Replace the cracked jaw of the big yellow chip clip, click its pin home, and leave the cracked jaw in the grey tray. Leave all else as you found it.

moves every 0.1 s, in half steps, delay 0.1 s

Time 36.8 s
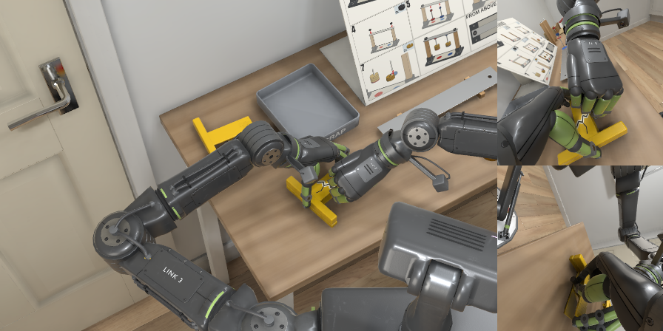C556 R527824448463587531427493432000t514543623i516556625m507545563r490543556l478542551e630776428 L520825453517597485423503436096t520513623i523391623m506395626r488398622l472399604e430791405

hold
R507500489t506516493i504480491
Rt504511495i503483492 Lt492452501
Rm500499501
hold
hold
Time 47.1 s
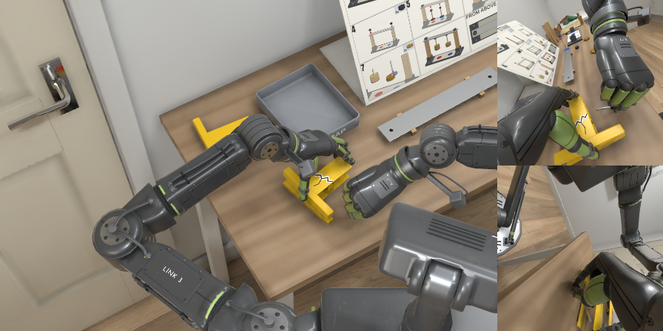C556 R533825440463588531427493432002t517534624i516556626m507545563r490543556l478542551e638775424 L519818454516598486424503435096t516513622i521390622m504393625r488398622l472399604e431789406

L488484530500486500500
Rt500513496 L483488540500472500500
R502498499 L481488544500460500500
L480488545501452502500
L480488545501448502500
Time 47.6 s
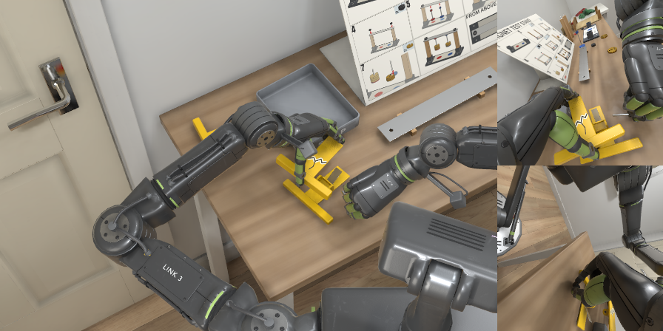C556 R533825440463588531427493432002t515534624i516556626m507545563r490543556l478542551e638775424 L515815464520598490441503419096t516513622i521390622m504393625r488398622l472399604e431787407

L481488546501446502500
L481488546501446502500t498491502i500513504e511484514
L480488548500446500500e514480517
L480486548500446500500e522484524
L481488546501448502500
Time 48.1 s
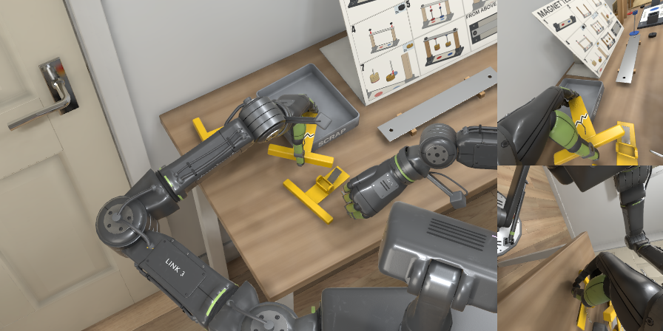C556 R533825440463588531427493432002t515534624i516556626m507545563r490543556l478542551e638775424 L508812479522598501493503400096t515514622i522391623m505393626r488398622l472399604e434783411

L484490547501448502500
L482492548500446503500
L482492548498446501500
L482494548500448500500
L481496546501448502500
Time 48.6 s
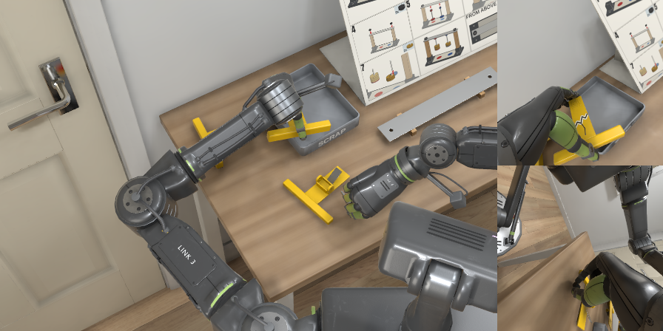C556 R533825440463588531427493432002t515534624i516556626m507545563r490543556l478542551e638775424 L503810491519598510537503407096t515514622i522391623m505393626r488398622l472399604e444781419

L482500541501454502500
L485502535501460502500
L490502529501472502500e530490517
L494502521500484500500e519494510
L495500509500492500500
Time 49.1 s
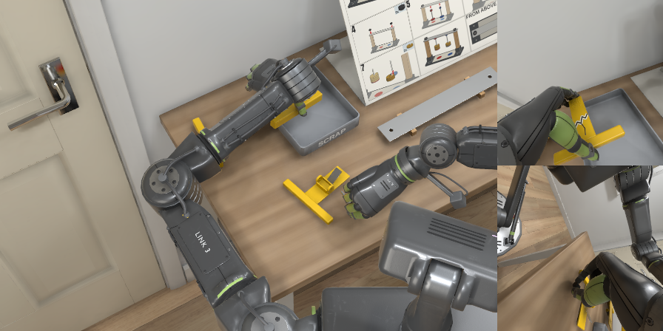C556 R534825440463588531427493432002t515534624i516556626m507545563r490543556l478542551e638775424 L498811502513598516567503426096t515514622i522391623m505393626r488398622l472399604e453779425

hold
Lt501490503i498512504
L502498499
hold
hold
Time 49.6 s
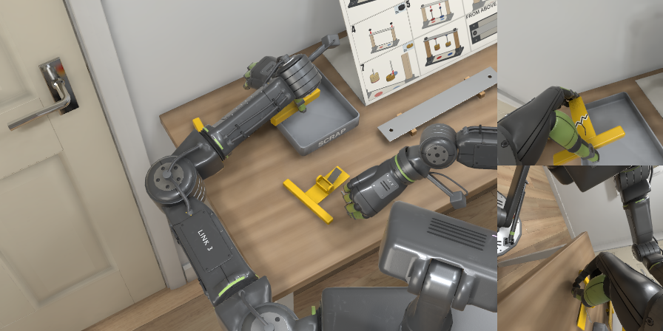C556 R533825440463588531427493432002t515534624i516556626m507545563r490543556l478542551e638775424 L498812503513598517568503427096t515517621i521393624m505396626r488398622l472399604e453780425

Li499508502m500503500
hold
L503496497500502500500
L516498497502506496500
L530500499504512492500
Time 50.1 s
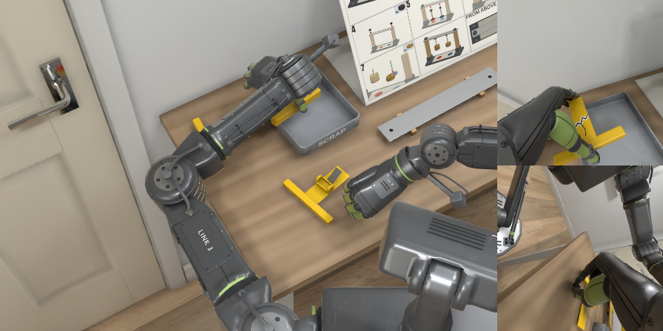C556 R533825440463588531427493432002t515534624i516556626m507545563r490543556l478542551e638775424 L499812503514598517567503426096t515517621i521392623m504395626r488398622l472399604e453780425

L540500498505516491500
L544500497507518489500
L544504497507518489500
L538512500507516489500
L524524498
